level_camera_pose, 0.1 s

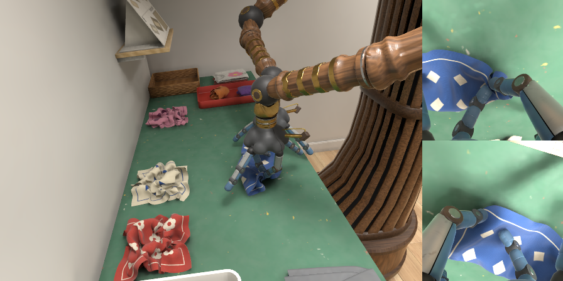R 167 623 908, -1 100 -2, -45 -2 -89, 34, tips 0 -25 180, 146 0 157, 0 29 179, -146 0 157. L 118 580 712, 0 100 0, 51 0 -86, 0, tips 0 5 176, 146 0 157, 1 -14 175, -145 0 159. Base. Camera 644, -5 52 85, 99 10 0
R542656477499600498455498411034t500500500i500500500m500500500r500500500 L529645428500600500551500414000t500500500i500500500m500500500r500500500 B500500500

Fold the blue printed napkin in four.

R542656477499600498455497411018t500508500 Lt500496498m499509495r498500498
